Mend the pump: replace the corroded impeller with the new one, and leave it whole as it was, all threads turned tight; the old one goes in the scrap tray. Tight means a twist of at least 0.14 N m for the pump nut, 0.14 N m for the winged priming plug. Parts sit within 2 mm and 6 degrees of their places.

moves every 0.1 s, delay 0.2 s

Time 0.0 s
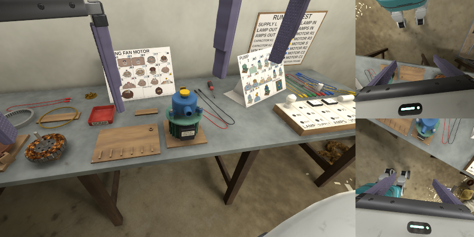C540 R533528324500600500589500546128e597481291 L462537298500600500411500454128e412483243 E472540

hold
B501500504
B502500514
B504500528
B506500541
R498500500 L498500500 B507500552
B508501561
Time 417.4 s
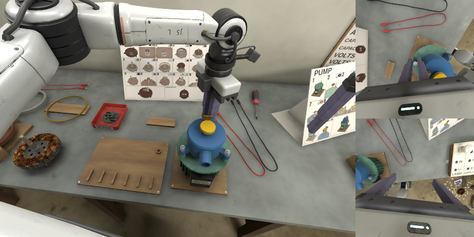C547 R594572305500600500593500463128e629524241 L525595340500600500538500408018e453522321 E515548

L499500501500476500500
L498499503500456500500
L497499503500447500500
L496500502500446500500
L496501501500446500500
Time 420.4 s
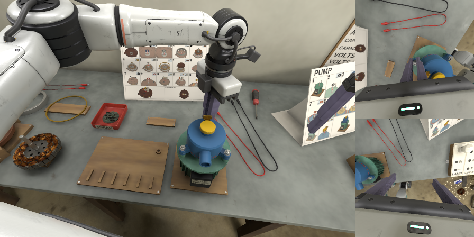C547 R594572305500600500593500463128e629524241 L525595340500600500539500408012e453523321 E515548

L499500500500500500510
L499500500500500500506
hold
hold
hold
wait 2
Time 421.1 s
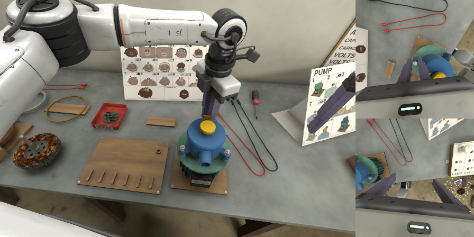C547 R594572305500600500593500463128e629524241 L525595340500600500539500408018e452522321 E515548

hold
L500500501500487500500
L499500502500465500500e500494499
L498500503500451500500
L497499503500447500500
L496500502500446499500
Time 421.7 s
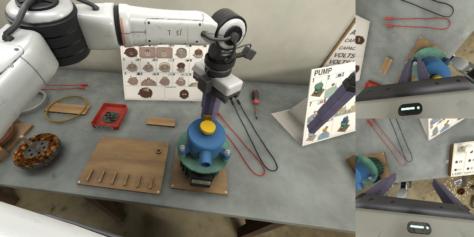C547 R594572305500600500593500463128e629524241 L524596341500600500568500427018e452521321 E515548

L496500501500445500500
L496500500500445500500
L497499499500446500500
L496499499500446500500
L496500498500446500500e499490498
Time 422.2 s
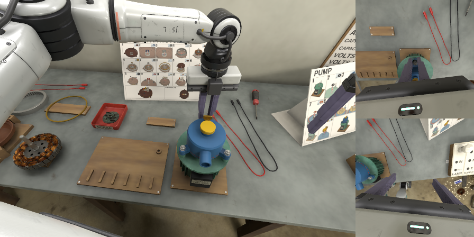C547 R594572305500600500593500463128e629525241 L522596341500600500597500522018e450518321 E515548

L497500498500458500482
L499500499500480500500
hold
hold
hold
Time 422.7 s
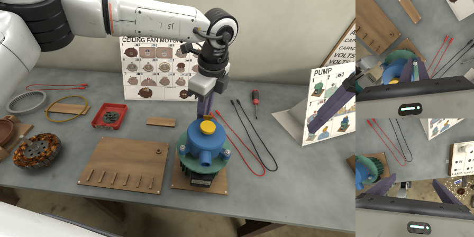C547 R594572305500600500593500463128e629524241 L521595341500600500560499580012e449515320 E515548

hold
L501500501500513500500
L502500502500535500500
L503500502500549500500
L504500502500553500500
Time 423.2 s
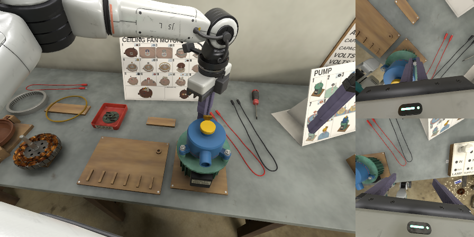C547 R594572305500600500593500463128e629524241 L521595341500600500578500562012e450516320 E515548

L504500501500554500500
L504500500500555500500
L504500499500555500500
L503500498500554500500
L503500498500554500500
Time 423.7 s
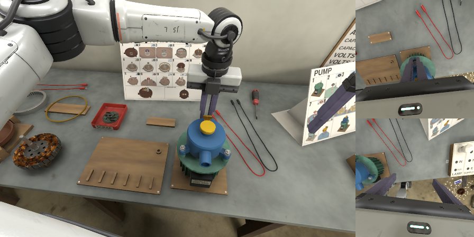C547 R594572304500600500593500463128e629524241 L524595341500600500593500464012e452520321 E515548

L502500497500554500500
L501500497500542500510
L500500499500520500506
hold
hold
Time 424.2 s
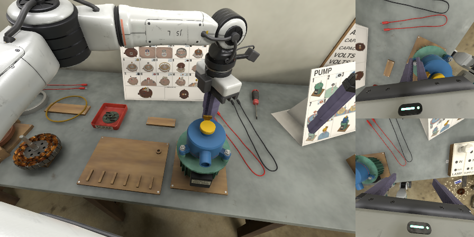C547 R594572305500600500593500463128e629524241 L525595340500600500539500408016e452523321 E515548

L499500500500487500500e500494499
L499500502500465500500
L498500503500450500500
L497500503500446500500
L496500502500446500500
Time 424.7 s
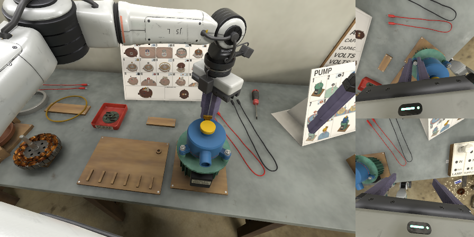C547 R594572305500600500593500463128e629524241 L524595341500600500575500434018e452521321 E515548

L496500501500446500500
L496500500500446500500
L496500499500446500500
L496500498500446500500
L497500498500445500500
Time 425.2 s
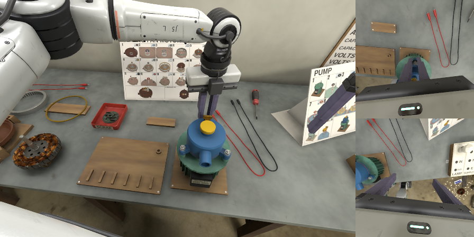C547 R594572305500600500593500463128e629524241 L522595341500600500595500532018e450518321 E515548

L498499498500458500482
L499500499500481500500
L499500500500495500500
hold
L501500501500513500500
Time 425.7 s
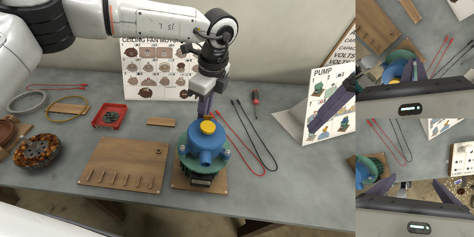C547 R594572305500600500593500463128e629524241 L521595341500600500560500580012e449516320 E515548

L502500502500535500500
L503500502500550500500
L504500502500554500500e503503500
L504500501500554500500
L504500500501554500500
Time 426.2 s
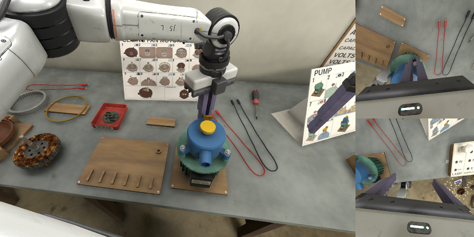C547 R594572304500600500593500463128e629524241 L522595341500600500597500525012e451518321 E515548

L504500499501554500500
L504500498500555500500
L503500498500555500500
L502500497500554500500
L501500498500542500510
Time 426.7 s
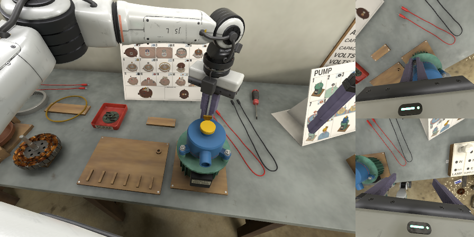C547 R594572305500600500593500463128e629524241 L525595341500600500562500422012e452521321 E515548

L500500499500520500506
hold
hold
hold
hold
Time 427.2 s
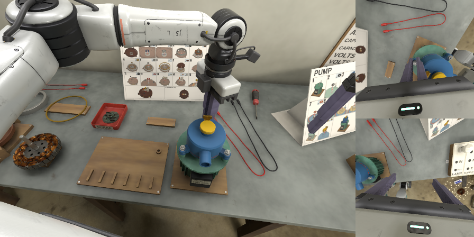C547 R594572305500600500593500463128e629524241 L525595340500600500538500408018e452522321 E515548

L500500500500487500500
L499500502500465500500
L498500503500451500500
L497500503500446500500
L496500502500445500500e498492499
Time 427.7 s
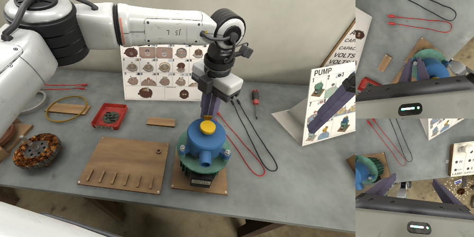C547 R594572305500600500593500463128e629524241 L524596341500600500575500434018e452522321 E515548

L496500501500446500500e499492499
L496500500500446500500e498493499
L496500499500446500500
L497500498500446500500
L497500498500446500500
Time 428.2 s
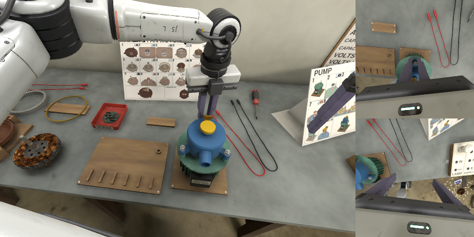C547 R594572304500600500593500463128e629524241 L522596341500600500595500532018e450518321 E515548

L497500498500458500482
L498500499500480500500
hold
hold
hold
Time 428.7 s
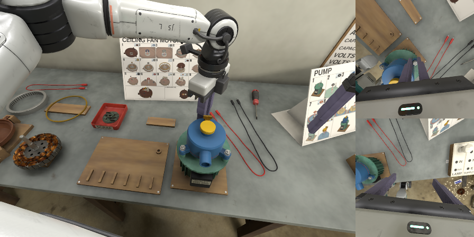C547 R594572305500600500593500463128e629524241 L521596341500600500560500580018e449516320 E515548

hold
L501500500500512500500
L503500501500535500500
L504500502500550500500
L504500501500554500500
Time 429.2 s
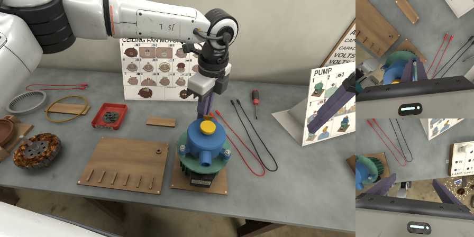C547 R594572304500600500593500463128e629524241 L521596341500600500578500562012e450517320 E515548

L504500500500554500500
L504500499500554500500
L504500498500554500500
L503500498500555500500
L503500497500555500500
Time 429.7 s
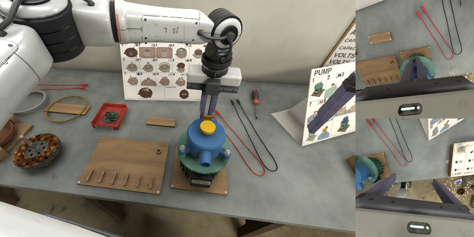C547 R594572304500600500593500463128e629524241 L524596341500600500593500464012e451521321 E515548

L502500496500554501500e504502500
L501500497500542501500e503501500
L500500498500520500500
hold
L499500500
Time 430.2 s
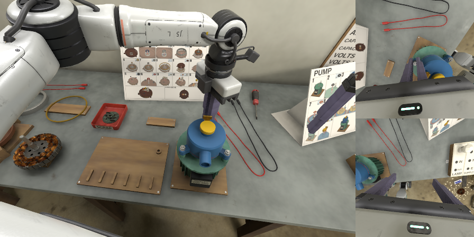C547 R594572305500600500593500463128e629525241 L525596340500600500539500408012e452523321 E515548

hold
L499500500500499501510
L499500500500500501506
hold
hold
hold
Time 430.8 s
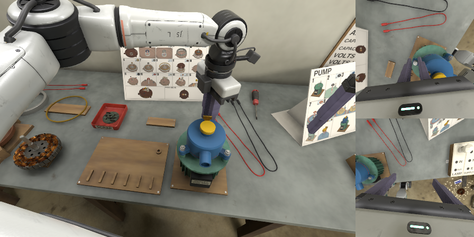C547 R594572305500600500593500463128e629525241 L525596340500600500538500408018e452523321 E515548

hold
L500500501500487500500
L498500502500465500500
L497500503500450499500
L497500503500446499500
L497500502500446500500e499491498
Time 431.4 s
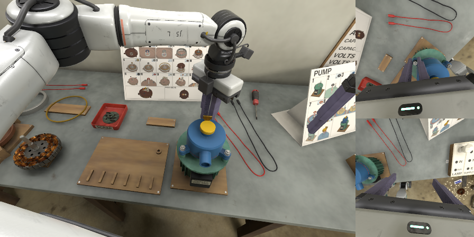C547 R594572305500600500593500463128e629525241 L524596341500600500575500434018e452522321 E515548

L496499501500446500500
L496499500500446500500
L496500499500446500500
L496501498500446500500
L497500498500445500500
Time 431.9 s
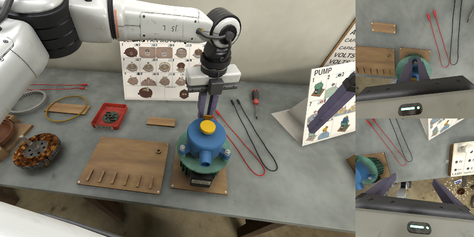C547 R594572304500600500593500463128e629524241 L522596341500600500595500532018e451518321 E515548

L498499498499458500482
L499500499499480500500
L499500500500495500500
hold
hold
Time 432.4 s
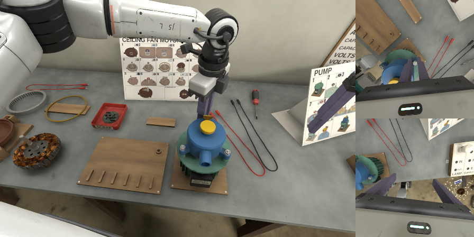C547 R594572305500600500593500463128e629524241 L521596340500600500560500580012e449516320 E515548

hold
L501500501500513500500
L502500502500535500500
L503500502500549500500
L504500502500554500500
L504500501500555500500
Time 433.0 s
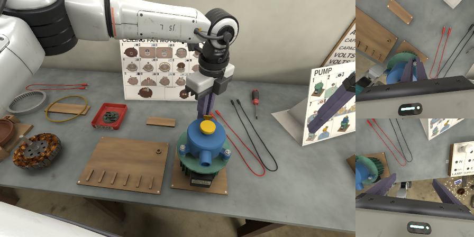C547 R594572304500600500593500463128e629524241 L522596341500600500593500536012e450518321 E515548

L504500500500554500500
L504500499500554500500
L503500498500554500500
L503500498500554500500
L502500497500555500500e501501500
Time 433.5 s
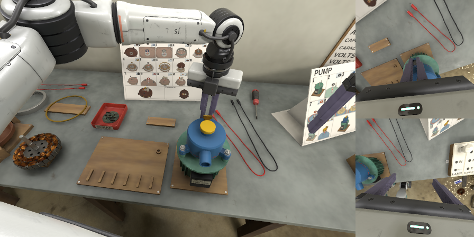C547 R594572305500600500593500463128e629524241 L524596341500600500578500437012e452522321 E515548

L501500497500542500510
L500500499500519500506
hold
L499500500500500500500
L500500500
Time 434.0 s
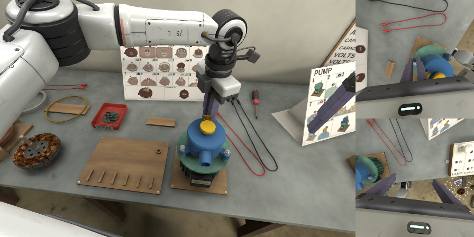C547 R594572305500600500593500463128e629524241 L525596340500600500539500408021e452522321 E515548

hold
L500500501500488500500
L499500502500465500500
L498500503500450500500
L496500503500446500500
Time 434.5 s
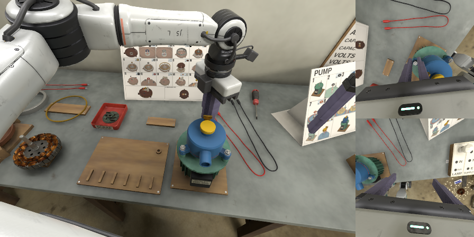C547 R594572305500600500593500463128e629524241 L525596340500600500560500420018e452522321 E515548

L496500502500446500500
L496500501500446500500
L496500500500446500500
L496500499500446500500e498492499
L497499498500446500500e497490498
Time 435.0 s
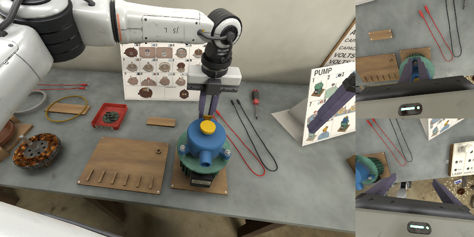C547 R594572305500600500593500463128e629524241 L522596341500600500599500512018e451520321 E515548

L497499498500445500500
L497500498500458500482
L498500499500481500500
L500500500500495500500
hold
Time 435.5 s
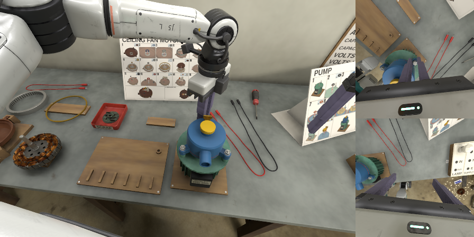C547 R594572305500600500593500463128e629524241 L521596341500600500560500580018e449516320 E515548

hold
hold
hold
hold
L501500501500513500500
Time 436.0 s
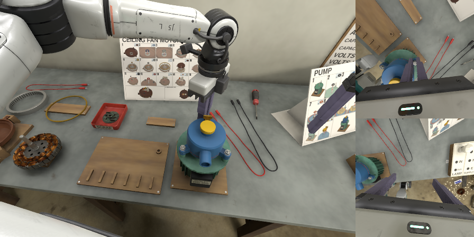C547 R594572305500600500593500463128e629524241 L521596341500600500560500580012e450516320 E515548

L502500502500535500500
L503500502500549500500
L504500502500554500500
L504500501500555500500
L504501500500554500500
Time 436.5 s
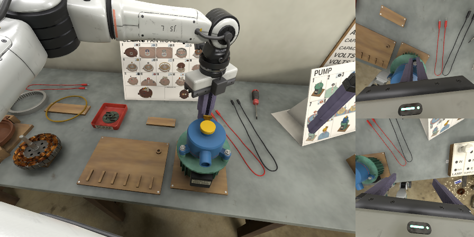C547 R594572304500600500593500463128e629524241 L522596341500600500597500525012e451519321 E515548

L504501499500554500500
L503501498500554500500
L503501497500554500500
L502500497500555500500
L501500497500542500510e500500500
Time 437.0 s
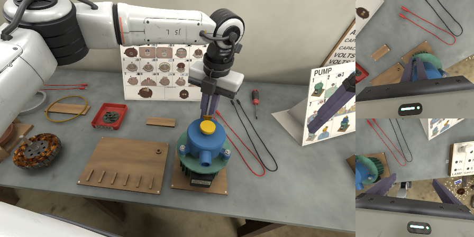C547 R594572305500600500593500463128e629524241 L525596341500600500571500429012e452522321 E515548

L500500499500519500506
hold
L499500500500500500500
hold
hold
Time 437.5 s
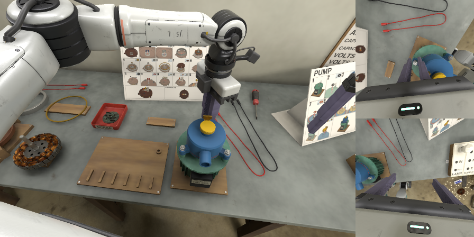C547 R594572305500600500593500463128e629525241 L525596340500600500539500408022e452522321 E515548

L500500501500487500500
L499500502500465500500
L498500503500451500500
L497500503500447500500
L496500502500446500500
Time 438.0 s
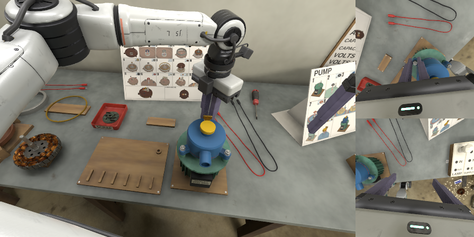C547 R594572305500600500593500463128e629525241 L524596341500600500582500442018e452522321 E515548

L496500501500445500500
L496500500500445500500
L496500499500446500500e496490498
L496500499500446500500
L497499498500446500500
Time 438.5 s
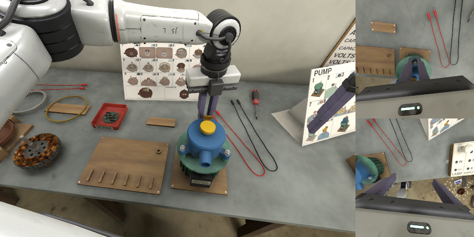C547 R594572304500600500593500463128e629524241 L522596341500600500591500542018e450518321 E515548

L498500498500458500482
L499500499500480500500
hold
hold
hold
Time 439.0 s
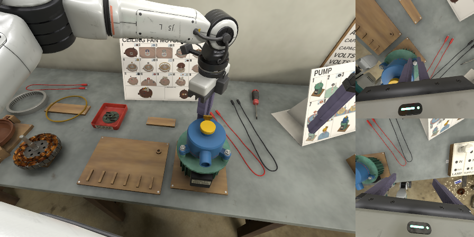C547 R594572305500600500593500463128e629524241 L521596341500600500560500580018e450516320 E515548

hold
L501500501500513500500
L502500502500535500500
L503500502500549500500
L504500502500553500500
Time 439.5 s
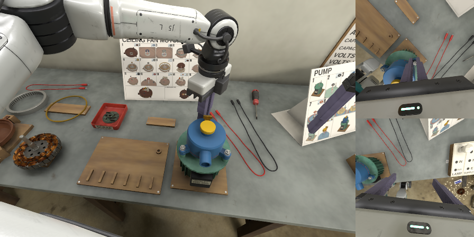C547 R594572305500600500593500463128e629524241 L521596341500600500579500562012e450517321 E515548

L504500501500554500500
L504500500500555500500
L504500499500555500500
L503500498500554500500
L503500498500554500500
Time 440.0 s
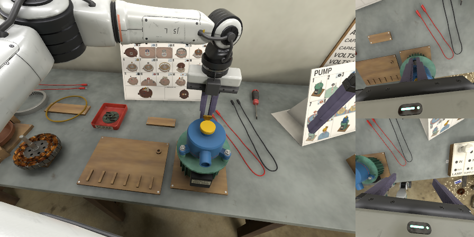C547 R594572304500600500593500463128e629524241 L524596341500600500593500463012e452521321 E515548

L502500497500554500500
L501500498500542500500
L500500499500520500500
hold
hold
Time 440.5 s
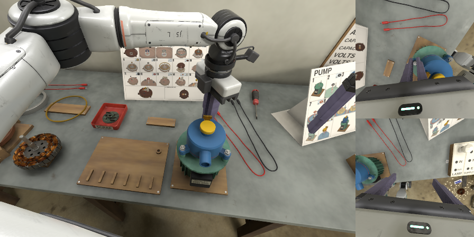C547 R594572305500600500593500463128e629524241 L525596340500600500538500408012e452523321 E515548

L499500500500500500510
L499500500500500500506
hold
L500500500
L501500500500496500500
L500500501500476500500e500495499
